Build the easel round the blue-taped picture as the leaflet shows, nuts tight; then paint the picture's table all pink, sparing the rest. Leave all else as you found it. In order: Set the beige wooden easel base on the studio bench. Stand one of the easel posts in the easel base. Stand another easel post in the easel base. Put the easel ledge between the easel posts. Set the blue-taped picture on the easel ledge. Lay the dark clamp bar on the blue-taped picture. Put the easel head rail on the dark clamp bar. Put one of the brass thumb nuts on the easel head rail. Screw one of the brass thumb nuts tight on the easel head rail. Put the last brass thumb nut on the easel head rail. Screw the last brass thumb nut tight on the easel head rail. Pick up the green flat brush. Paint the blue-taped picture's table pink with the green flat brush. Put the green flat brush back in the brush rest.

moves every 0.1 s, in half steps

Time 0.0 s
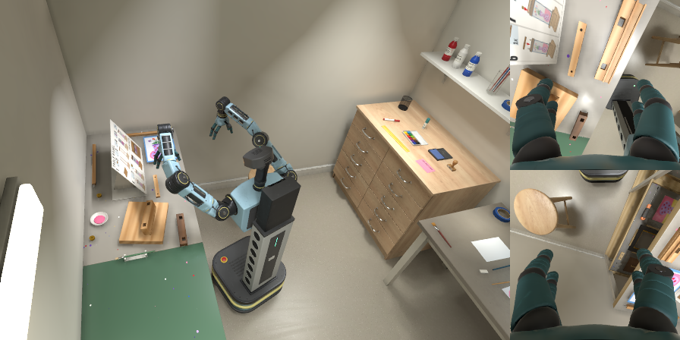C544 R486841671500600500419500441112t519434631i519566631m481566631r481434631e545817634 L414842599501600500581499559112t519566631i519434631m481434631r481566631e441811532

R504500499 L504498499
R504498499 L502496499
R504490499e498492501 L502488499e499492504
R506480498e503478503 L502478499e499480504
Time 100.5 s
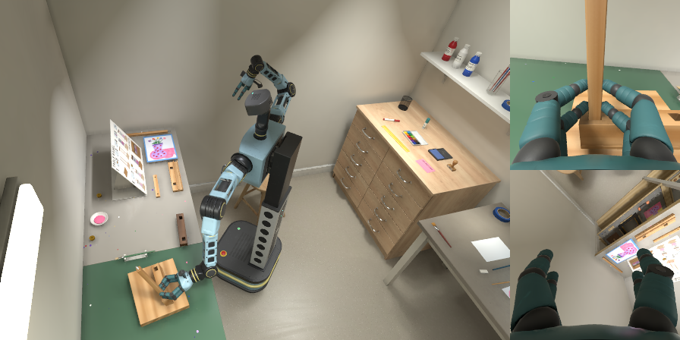C544 R511776693468594514458499409112t519434631i519566631m481566631r481434631e581775707 L440863418413526457456500590015t519516630i519485630m481485630r481516630e488780472

Lt500503500i500497500m500497500r500503500
Lt500505500i500494500m500494500r500505500
Lt500509501i500490500m500490500r500509500
Lt500508501i500492500
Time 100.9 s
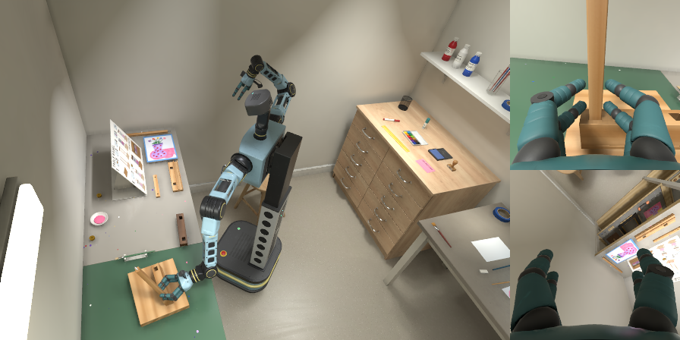C544 R511776693468594514458500409112t519434631i519566631m481566631r481434631e581775707 L440864418413526458456499590029t519523630i519478631m481478631r481522630e488780472

Lt500505501m500495501r500505501
Li500498500
hold
L506498504
L527494512
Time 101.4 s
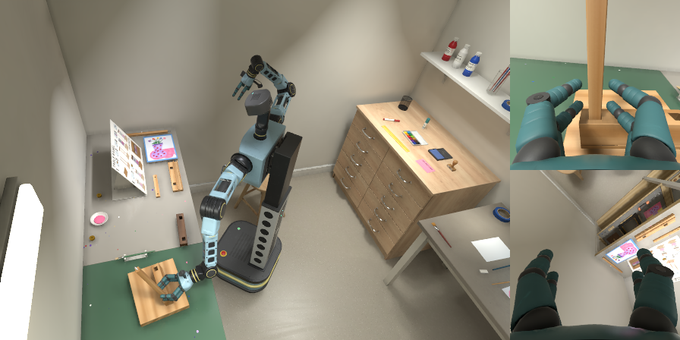C544 R511776693468594514458500409112t519434631i519566631m481566631r481434631e581775707 L440863418413525458456499590035t519526631i519474631m481474631r481526631e488780472

L549490522
L562486528
L558486529
L538490519
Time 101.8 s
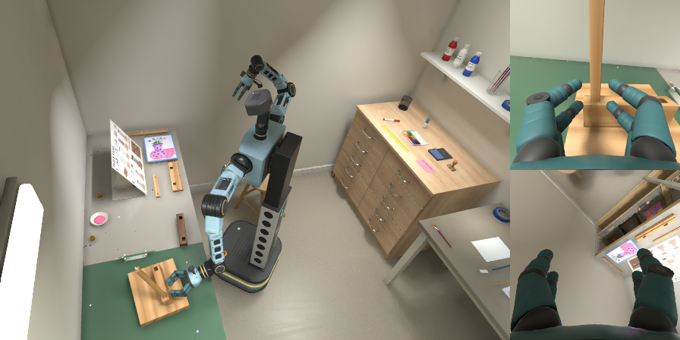C544 R511776693468594514458500409112t519434631i519566631m481566631r481434631e581775707 L450861423413526457456500590035t519526631i519474631m481474631r481526631e489777472

L518494509
hold
hold
hold
hold
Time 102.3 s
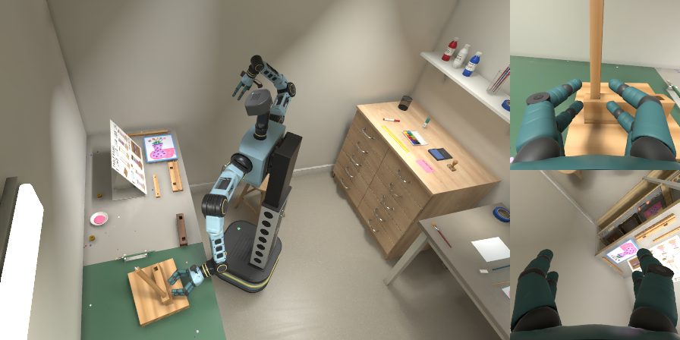C544 R511776693468594514458500409112t519434631i519566631m481566631r481434631e581775707 L451861423413526458456499590035t519526631i519474631m481474631r481526631e489776472

L500500506502500499500
L493508530502502493500
L484516562503506484500
L475520598504512473500
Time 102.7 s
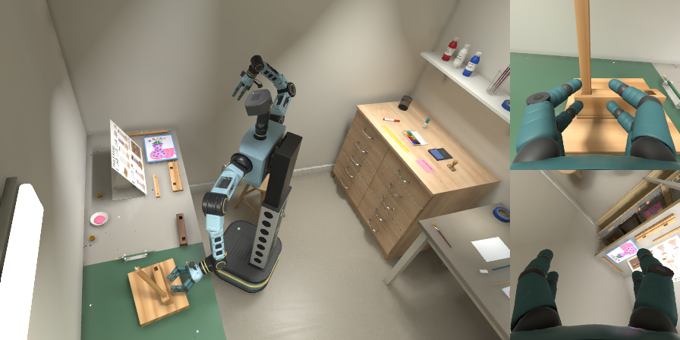C544 R511776692468594514458500409112t519434631i519566631m481566631r481434631e581775707 L449863430414531459457501590035t519526631i519474631m481474631r481526631e490774473

L469520626507518462500
L466512641507524451500
L466502648511530444500
L469488649514536439500e509398554
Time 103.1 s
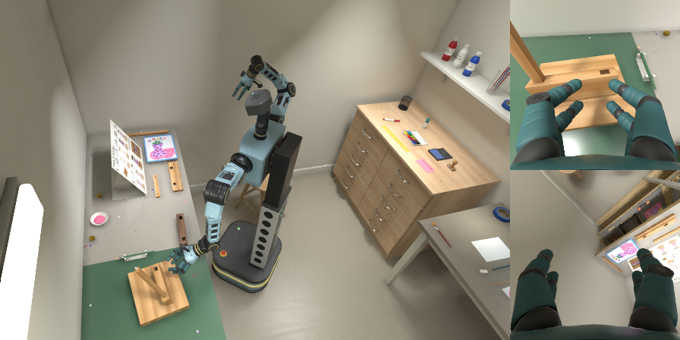C544 R511776693468594514458500409112t519434631i519566631m481566631r481434631e581775707 L444866455423557472471507595035t519526631i519474631m481474631r481526631e491761477

L472476646515540436500e509396566
L476462645518544433500e519400572
L479450642519546435500e551422555
L483434634520544439500
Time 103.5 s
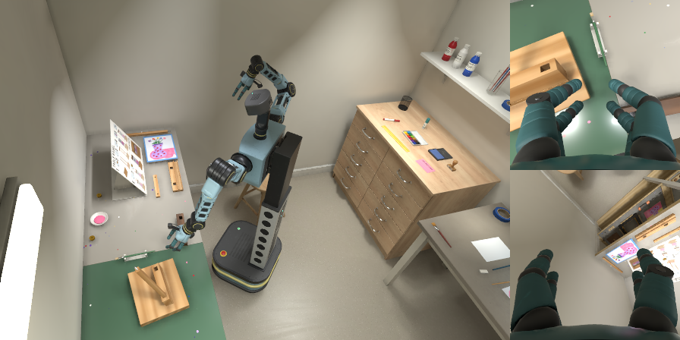C544 R511776693469594514458500409112t519434631i519566631m481566631r481434631e581775707 L439860481448585497498503600036t519526631i519474631m481474631r481526631e493743489

L488420624518540446500
L491406614514532460500
L494396611512522473500e579522483
L495390607510514484500e568528482
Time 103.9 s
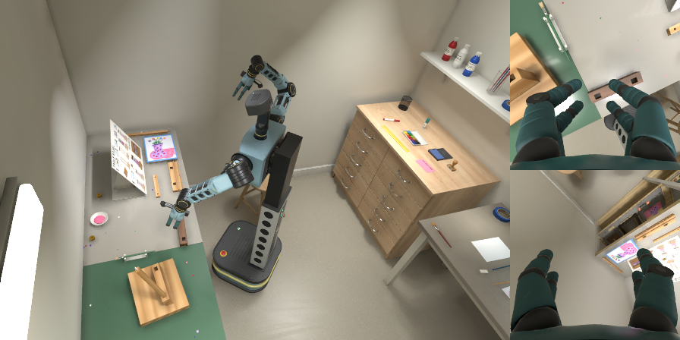C544 R511776692468594514458500409112t519434631i519566631m481566631r481434631e581775707 L438844502470595511516493599036t519526631i519474631m481474631r481526631e512743488

L495384602e562542471
L497378595e546558460
L497374587502500499500e519572450
L499372582e484582444
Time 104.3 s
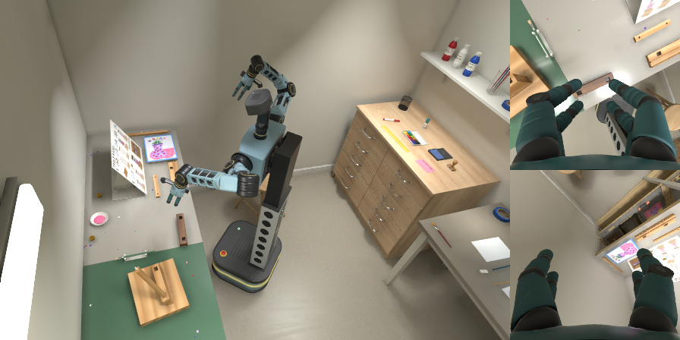C544 R511776693468594514458499409112t519434631i519566631m481566631r481434631e581775707 L438822520472595513517492598036t519526631i519474631m481474631r481526631e521751482

L498368577e453568452
L496366573e436534472
L496364571e429498496
L497362568e433470515
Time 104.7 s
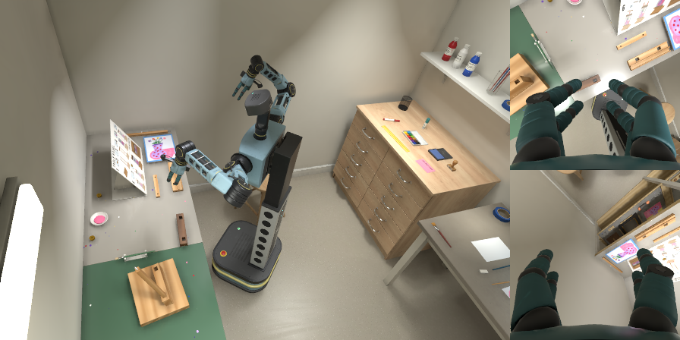C544 R511776693468594514458500409112t519434631i519566631m481566631r481434631e581775707 L437798533472595513517492598036t519526631i519474631m481474631r481526631e511759476

L498364566502500499500e444450529
L499386555
L500414540
L501452523
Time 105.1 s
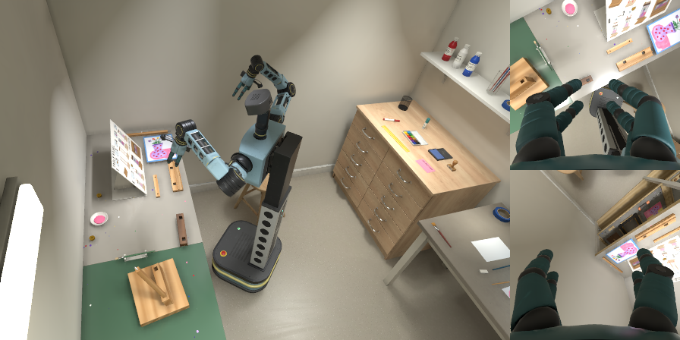C544 R511776693468594514458500409112t519434631i519566631m481566631r481434631e581775707 L437780542472595512517492598036t519526631i519474631m481474631r481526631e504750482

L501478508
hold
hold
hold
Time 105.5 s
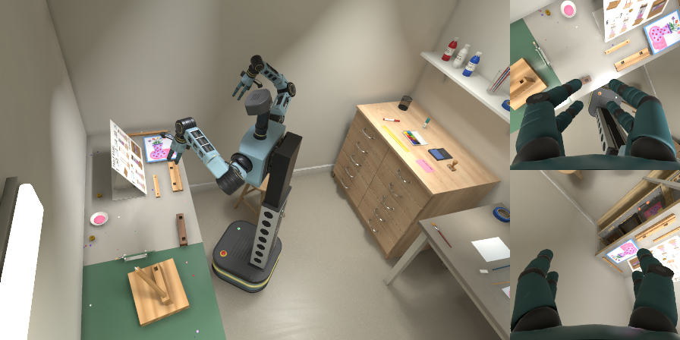C544 R511776693468594514458499409112t519434631i519566631m481566631r481434631e581775707 L437778542472595513517491598036t519526631i519474631m481474631r481526631e503748483

hold
B501500505
B502500515
B504499525
B506499535
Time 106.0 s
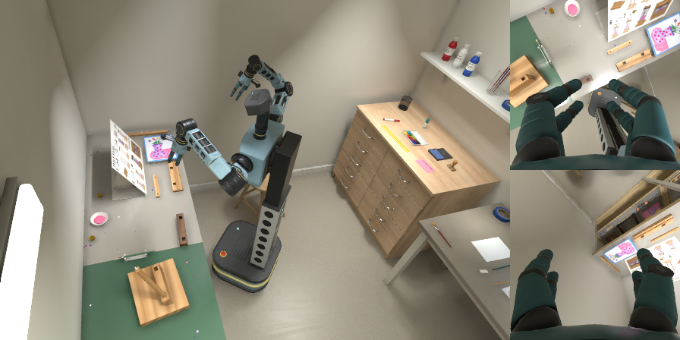C544 R506776692468594513462499408112t519434631i519566631m481566631r481434631e575775709 L438778538472595512513491599036t519526631i519474631m481474631r481526631e506749482

B507499544
B508499553
B510498561
B511498567
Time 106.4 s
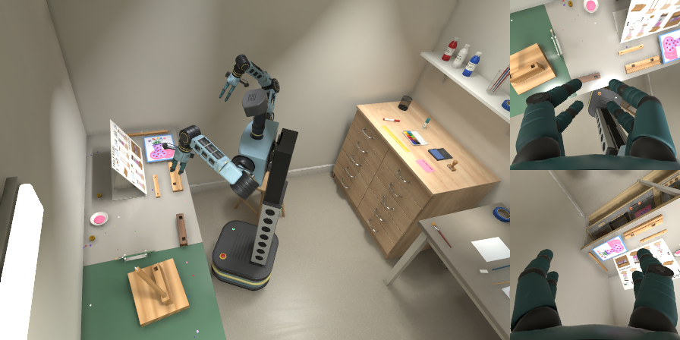C544 R487776686466594508476499403112t519434631i519566631m481566631r481434631e552775713 L443778524470595508498491600036t519526631i519474631m481474631r481526631e519749478

B511498572
B512499577
B513499580
B513499581
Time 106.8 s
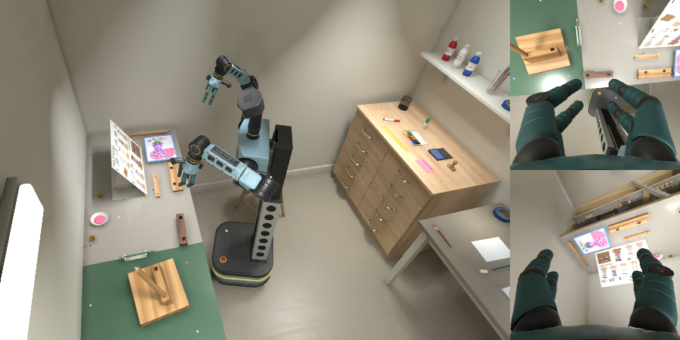C544 R461776672465594500499499400112t519434631i519566631m481566631r481434631e518775713 L454778504469595501475491597036t519526631i519474631m481474631r481526631e539749477

B513498581
B512498579
B512498576
B512499572
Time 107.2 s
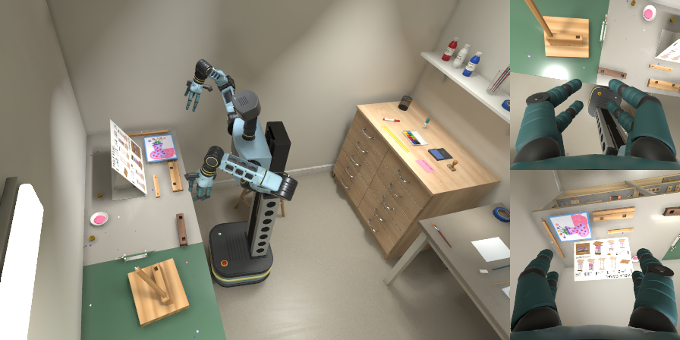C544 R437776651467594492522499403112t519434631i519566631m481566631r481434631e484775705 L471778487470595493453491588036t519526631i519474631m481474631r481526631e560749480

B511499567
B509499560
B508499553
B507499544
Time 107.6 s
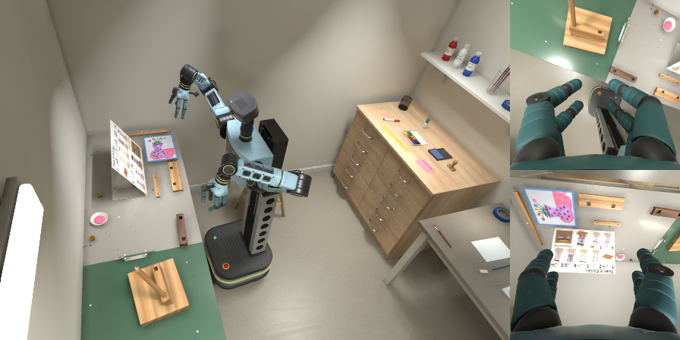C544 R423776631469594486540500408112t519434631i519566631m481566631r481434631e459775693 L486778476472595488438491578036t519526631i519474631m481474631r481526631e575749486

B506499535
B504499524
B502499514
L503498501 B500497506
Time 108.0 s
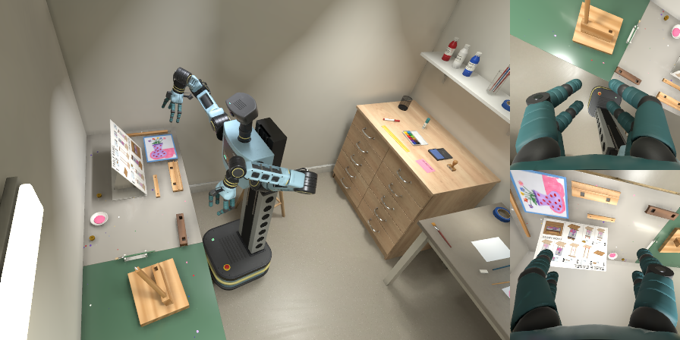C544 R418776622470594483547500412112t519434631i519566631m481566631r481434631e449775687 L493778472473595486432491573036t519526631i519474631m481474631r481526631e581749489

B498489507
B497475513
B495461521
B494452526
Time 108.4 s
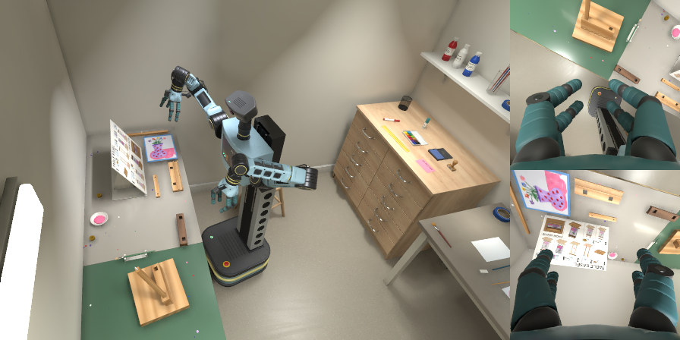C544 R414775626470594483550500414112t519434631i519566631m481566631r481434631e442776693 L495779479473595485429491570036t519526631i519474631m481474631r481526631e581748501

B494447528
B495448528
B495454525
B496465519
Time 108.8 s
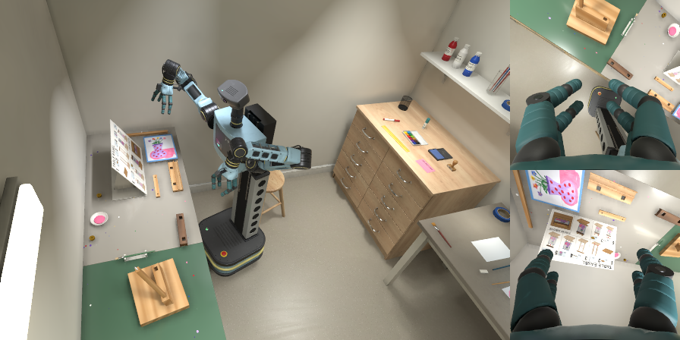C544 R401776639472594479557499418112t519434631i519566631m481566631r481434631e425775705 L494778499475595482424492564036t519526631i519474631m481474631r481526631e579749525

B497479511
hold
hold
hold
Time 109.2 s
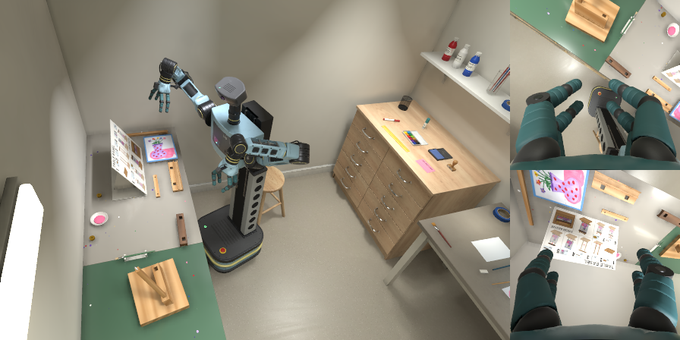C544 R399776641472594479559499419112t519434631i519566631m481566631r481434631e421775708 L494778502475595482423491563036t519526631i519474631m481474631r481526631e579749531

hold
hold
hold
hold
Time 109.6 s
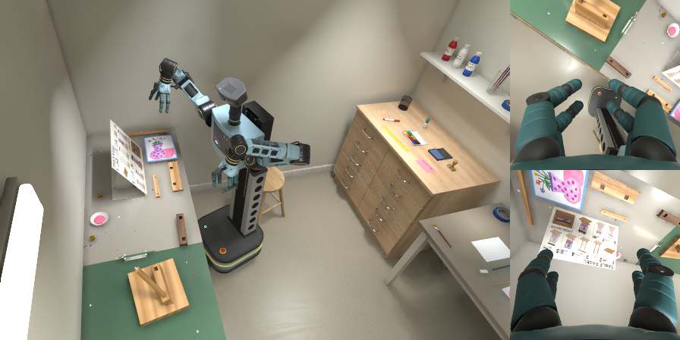C544 R399776641472594479559499419112t519434631i519566631m481566631r481434631e421775708 L494778502475595482423491563036t519526631i519474631m481474631r481526631e579748531

hold
hold
R487522504t500509500i500491500m500491500r500509500
R467548515t500512500i500488500m500488500r500512500
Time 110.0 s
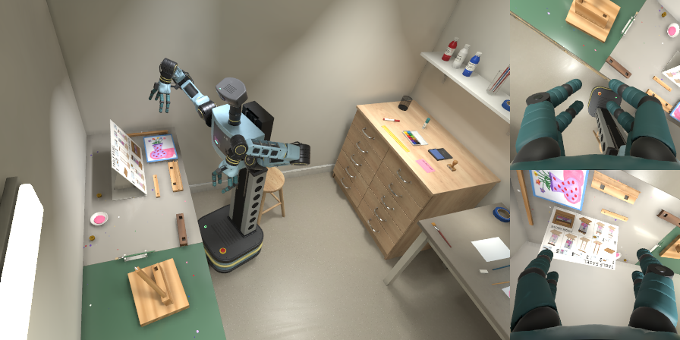C544 R399777641472594479559500419112t519436631i519564631m481564631r481436631e421776708 L494778502475595482423491563036t519526631i519474631m481474631r481526631e579748531

R445578526t500511500i500489500m500489500r500511500
R431594535t500511499i500489499m500489499r500510499e513586521 Le500500500
R426602543t500511500i500489500m500489500r500511500e525584525
R425604554t500511500i500489500m500489500r500511500e538576527
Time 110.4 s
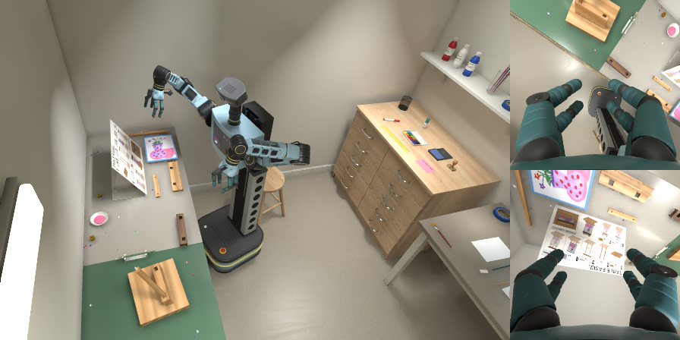C544 R387792646473594479559499420082t519452631i519550631m481550631r481450631e422790712 L494778502475595482423491563036t519526631i519474631m481474631r481526631e579749531

R427602561t500512500i500488500m500488500r500512500e547568529
R429600565t500512500i500489500m500489500r500511500e548560524
R430598569504504499500t500512500i500489500m500489500r500511500e542546520
R431594571507508496500t500512500i500488500m500488500r500512500e529532512
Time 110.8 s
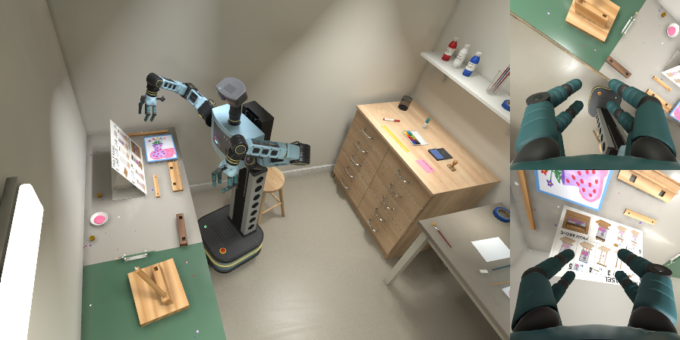C544 R374811657474594479559498419055t519466631i519537631m481537631r481462631e430801716 L494778502475595482423491563036t519526631i519474631m481474631r481526631e579748531

R432594575513516489500t500512500i500488500m500488500r500512500e512512505
R432592577518522486500t500505500i500488500m500488500r500512500e495496497
R434592580524528482500t500504500i500494500m500494500r500506500
R436590582527530481500i500498499m500498499r500502499
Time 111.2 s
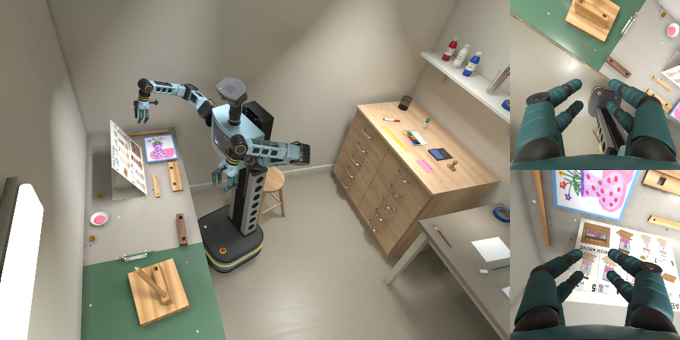C544 R362828671481598490549501413033t519475631i519525631m481525631r481475631e431802716 L494778502475595482423491563036t519526631i519474631m481474631r481526631e579749531

R439590583527530481500t500507499i500493498m500493498r500507498
R439590585528528482500t500501500i500498500m500498500r500502500
R442590586523524486500
R446592587518518492500
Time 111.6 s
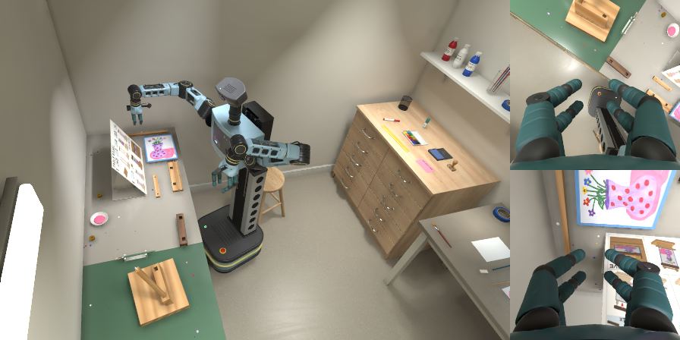C544 R351844686494600508535510407027t519479631i519522631m481522631r481478631e424795713 L494778502475595482423491563036t519526631i519474631m481474631r481526631e579749531

R449592588
R453594587506504500500
R454596586503502503500
R460596583
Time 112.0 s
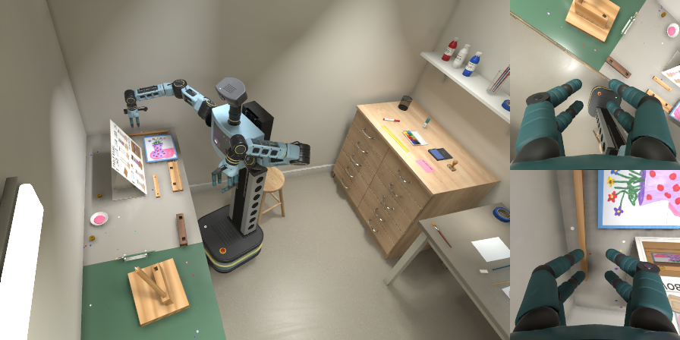C544 R342862701498599512531513406029t519478631i519523631m481523631r481477631e417792708 L494778502475595482423491563036t519526631i519474631m481474631r481526631e579749531

R467584567e462510460 Le500500500
R476562548
R487536525
R495514510
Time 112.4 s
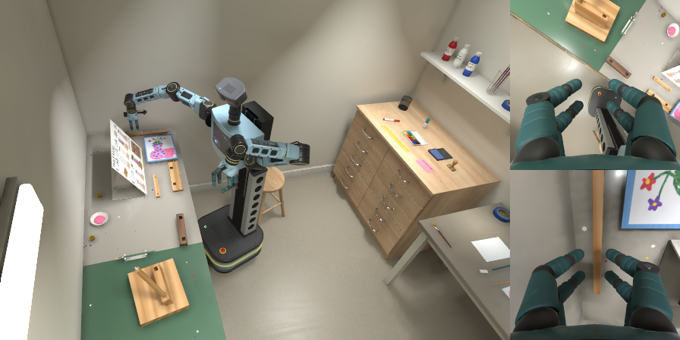C544 R337875711497599513530513406029t519478631i519523631m481523631r481477631e411794701 L494778502475595482423491563036t519526631i519474631m481474631r481526631e579749531

hold
hold
hold
hold
hold
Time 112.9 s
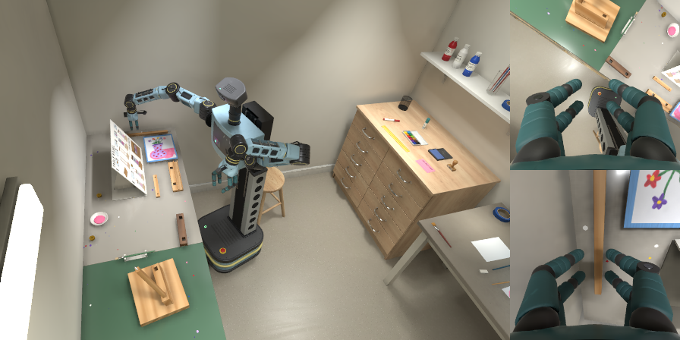C544 R337875712496599513530514406029t519478631i519523631m481523631r481477631e411794701 L494778502475595482423491563036t519526631i519474631m481474631r481526631e579749531

R501498497
R503496497
hold
hold
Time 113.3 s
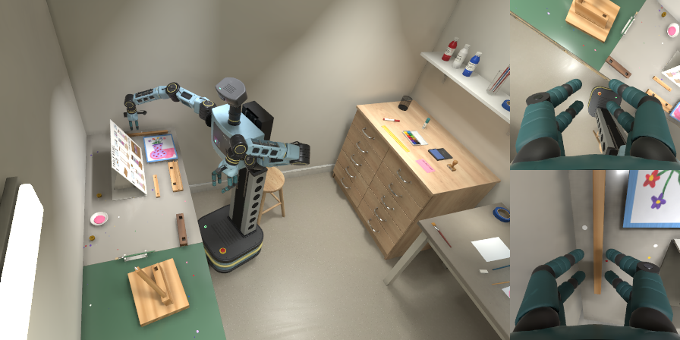C544 R337875711496599513530514406029t519478631i519523631m481523631r481477631e411794701 L494778502475595482423491563036t519526631i519474631m481474631r481526631e579749531

R502498499
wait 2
R503512501
R503526501502500499500
R501544504503500501500
R501552504503500501500
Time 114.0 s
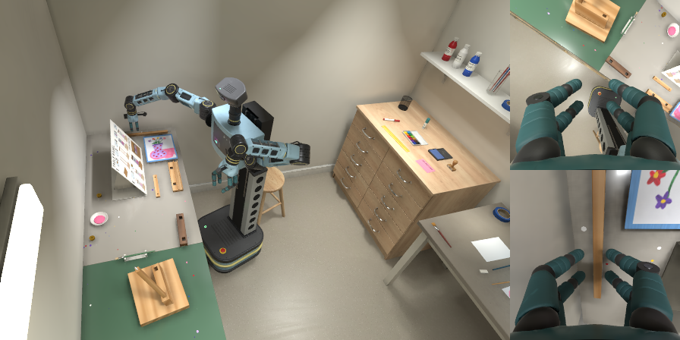C544 R337879711496599514530514406029t519478631i519523631m481523631r481477631e410795699 L494778502475595482423491563036t519526631i519474631m481474631r481526631e579749531

R501560504503500501500
R503558501
R503550501
R502536499
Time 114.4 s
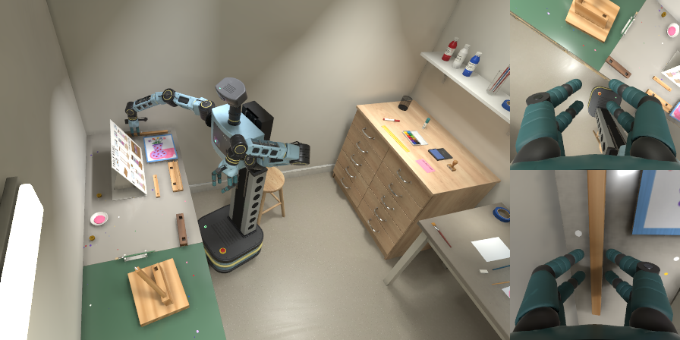C544 R337890712496599515530515406029t519478631i519523631m481523631r481477631e407800694 L494778502475595482423491563036t519526631i519474631m481474631r481526631e579749531

R502520499
hold
hold
hold
hold
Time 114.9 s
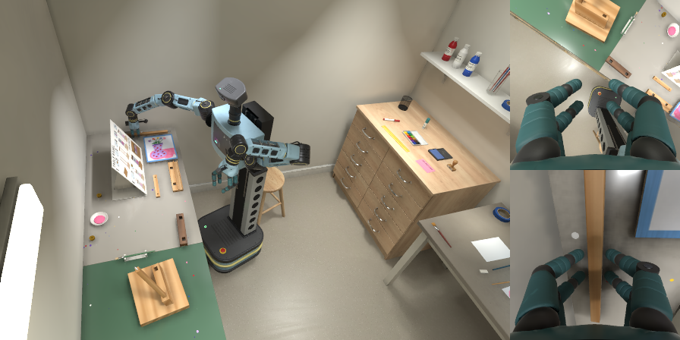C544 R337892712496599515530516406028t519478631i519522631m481522631r481477631e406802692 L494778502475595482423491563036t519526631i519474631m481474631r481526631e579749531

Rt500512500i500488500m500489500r500512500
Rt500507498i500489497m500489497r500511497
Rt500517493i500474489m500474489r500526489
Rt500525486i500463477m500464477r500536477
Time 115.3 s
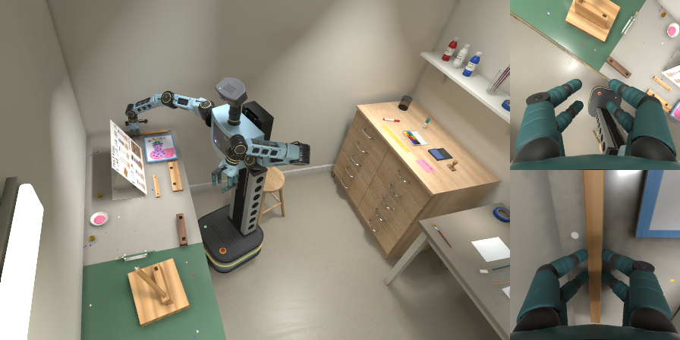C544 R337893712496599515530516406015t519484630i519515630m481515630r481485630e406802692 L494778502475595482423491563036t519526631i519474631m481474631r481526631e579749531

Rt500527485i500461474m500462474r500538474
Rt500525486i500462474r500537475
Rt500525487r500537476
Rt500524487m500462474
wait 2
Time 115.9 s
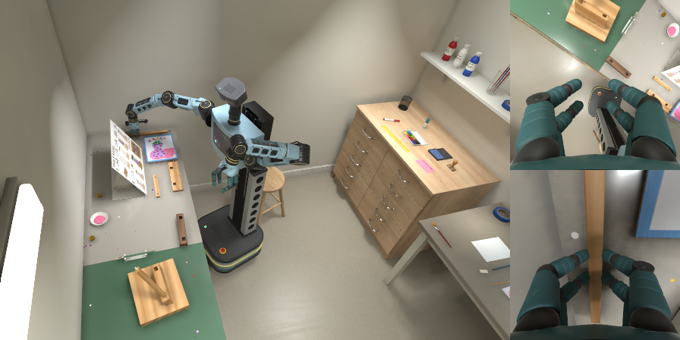C544 R337893712495599515530516406013t519486629i519515630m481515630r481486630e406802692 L494778502475595482423491563036t519526631i519474631m481474631r481526631e579749531

R505472496
R510448491
R534428489
R561426487
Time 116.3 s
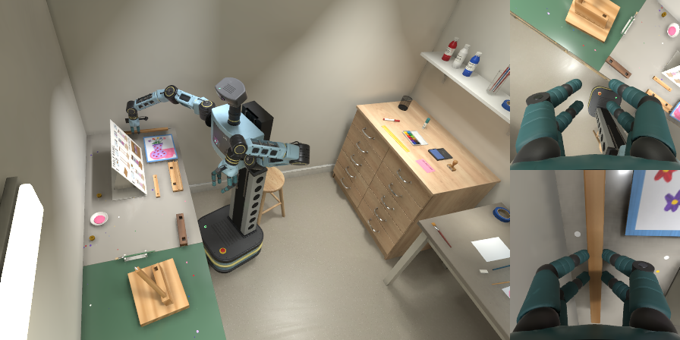C544 R340884710495599515530516406013t519486629i519515630m481515630r481486630e410797698 L494778502475595482423492563036t519526631i519474631m481474631r481526631e579749531

R589434488
R601442488
R608448490
R610450489
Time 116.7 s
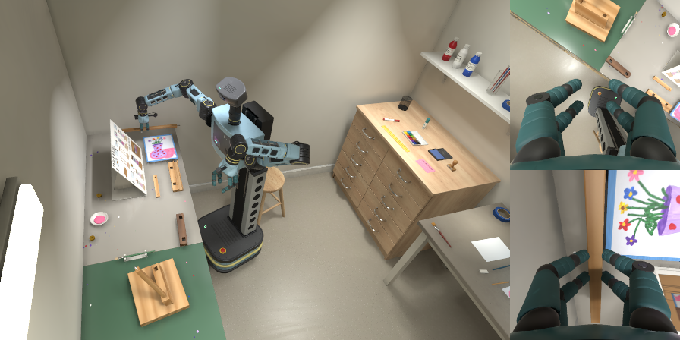C544 R357874708494599515530516406013t519486629i519515630m481515630r481486630e428795716 L494778503475595482423492563036t519526631i519474631m481474631r481526631e579749531

R613452491
R609454492
R591462496
R568472497
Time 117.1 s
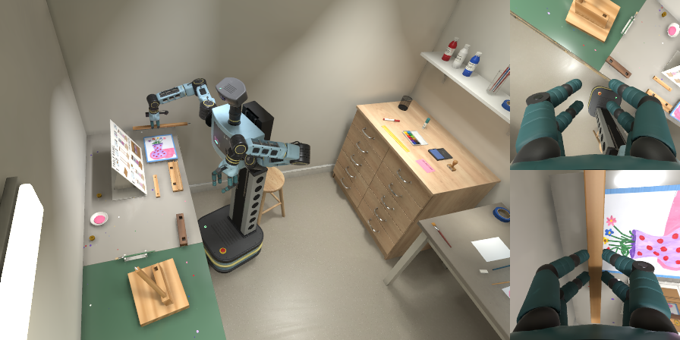C544 R375866707494599515530516406013t519486629i519515630m481515630r481486630e447795724 L494778502475595482423491563036t519526631i519474631m481474631r481526631e578748531

R541484497
R518492498
Rt500524488i500461473
hold
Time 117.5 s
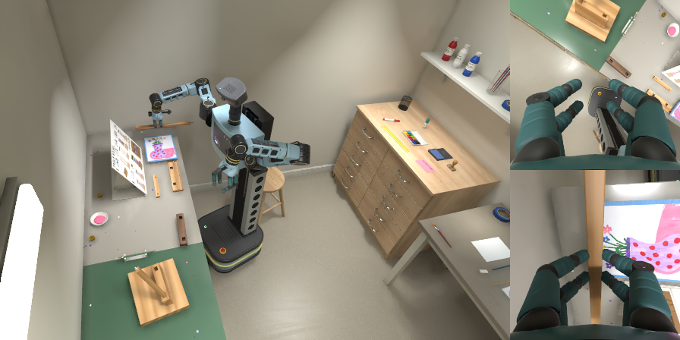C544 R378865707495599515530516406013t519486629i519515630m481515630r481486630e451795725 L494778502475595482423491563036t519526631i519474631m481474631r481526631e579749531

hold
hold
B500506500
B499516501
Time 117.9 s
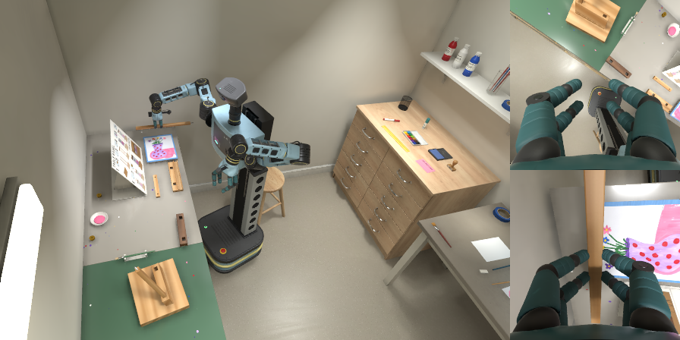C544 R379866706496599515530515406013t519486629i519515630m481515630r481486630e451795724 L495778502475595482423492563036t519526631i519474631m481474631r481526631e579749531

B498527501
B497537502
B497546502
B496554503
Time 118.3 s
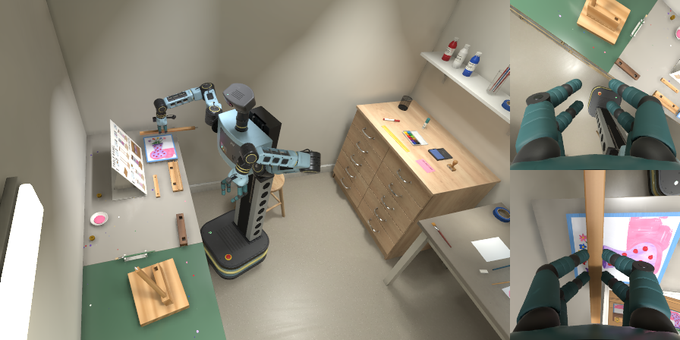C544 R390865691495599515531516406013t519486629i519515630m481515630r481486630e461795712 L507778488475595482422491562036t519526631i519474631m481474631r481526631e589749519

B496560503
B495564503
B495566503
B495567504
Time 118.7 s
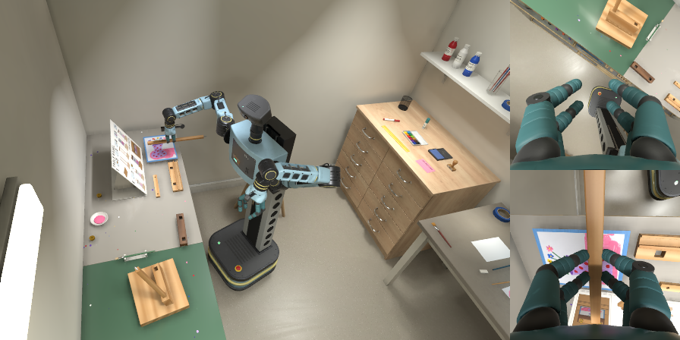C544 R407865669495599515532516406013t519486629i519515630m481515630r481486630e477795691 L526778467475595482422491562036t519526631i519474631m481474631r481526631e608749500

Rt500523489m500461473r500536477 B496565504
B496560503
B496554502
B496548502
